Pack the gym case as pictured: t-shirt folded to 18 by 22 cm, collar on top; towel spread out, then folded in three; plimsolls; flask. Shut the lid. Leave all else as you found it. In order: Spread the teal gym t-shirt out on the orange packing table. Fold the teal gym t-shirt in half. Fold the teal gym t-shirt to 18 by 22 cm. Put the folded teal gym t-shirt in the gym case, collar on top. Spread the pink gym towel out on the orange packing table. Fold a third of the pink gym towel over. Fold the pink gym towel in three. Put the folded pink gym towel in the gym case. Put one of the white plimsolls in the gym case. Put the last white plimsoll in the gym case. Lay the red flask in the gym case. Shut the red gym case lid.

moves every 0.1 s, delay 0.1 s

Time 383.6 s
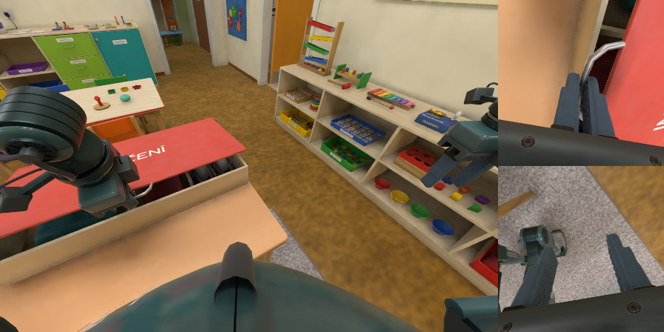C544 R597569305499600500600501502051e635535243 L440578303489597522453475585006e379509263 E497545

L500502500500500500500
hold
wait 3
L499501502
L498502502499500500500
L498504502
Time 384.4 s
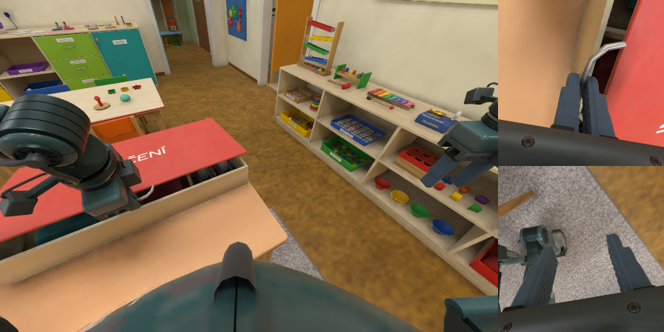C544 R597569305499600500600501502051e635536244 L440580302489597521453476585006e378510264 E497545

L500500501
L499498502
hold
hold
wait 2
L499501502501500501500
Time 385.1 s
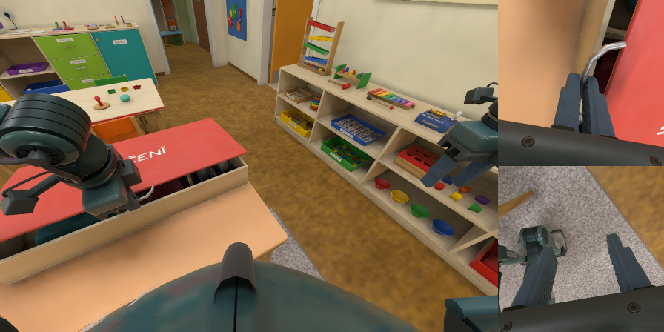C544 R597569305499600500600501502051e635535244 L440580302489597520453477585006e378510264 E497545

L499503501
L499505500
L499506500
L500507500499500500500
L500507500
